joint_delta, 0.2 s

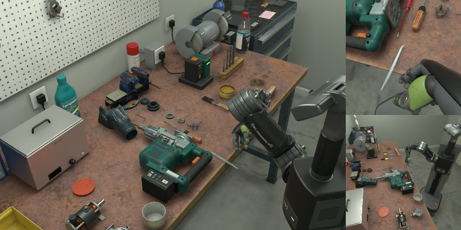R joints 138 13 -94 125 58 -92 -60, 168 -366 52, 10 82 -56, 56 -52 -65, 25, tips 16 30 113, 25 71 114, 7 71 115, -12 46 64, -26 44 58. Torso joints 709. Camera 602 737 1095, -11 -79 -60, -99 15 -2

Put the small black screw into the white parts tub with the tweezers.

R492541496493495476572501t500500500i500500500m500500500r500500501l500501500
